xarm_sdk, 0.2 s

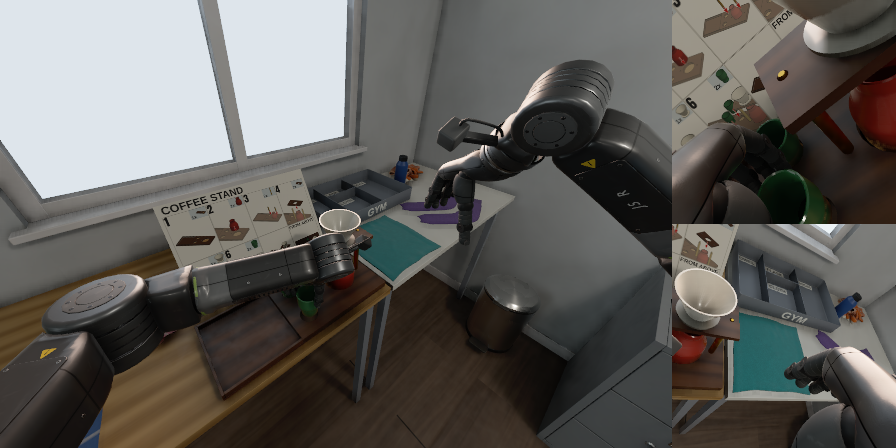R 473 -268 1114, 0 0 -100, 100 0 0, 96, tips 15 -12 123, 21 106 124, 4 106 125, -13 107 122, -28 104 102. L 545 -16 872, 0 -1 -100, -86 -51 1, 50, tips 14 -14 124, 21 -79 125, 4 -80 126, -12 -73 121, -28 -75 109. Base. Camera 127 -15 1352, 82 -13 -55, -14 -99 1
right.set_servo_cartesian([473.5, -268.1, 1114.2, -179.8, -0.2, 90.0])
right.set_gripper_position(850)
right.move_thumb(15.0, -12.0, 123.1)
right.move_index(21.1, 105.6, 124.2)
right.move_middle(4.0, 106.3, 125.3)
right.move_ring(-12.5, 106.7, 121.6)
right.move_little(-28.1, 104.4, 102.2)
left.set_servo_cartesian([544.9, -16.4, 871.7, 179.7, -0.3, -59.6])
left.set_gripper_position(444)
left.move_thumb(14.3, -14.1, 124.2)
left.move_index(21.1, -78.7, 125.3)
left.move_middle(3.7, -79.8, 125.6)
left.move_ring(-12.3, -72.7, 121.5)
left.move_little(-27.9, -74.8, 109.4)
base.move(0.0, 0.0, 0.0)

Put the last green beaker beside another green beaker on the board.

right.set_servo_cartesian([473.5, -267.8, 1114.2, -179.8, -0.1, 90.0])
left.set_servo_cartesian([544.3, -14.0, 872.6, 179.7, -0.3, -59.6])
left.set_gripper_position(312)
left.move_thumb(14.8, -28.4, 122.3)
left.move_index(20.3, -70.3, 124.3)
left.move_middle(4.1, -73.3, 124.5)
left.move_ring(-12.3, -73.3, 121.4)
left.move_little(-27.9, -74.6, 109.4)
base.move(0.1, -0.1, 0.0)
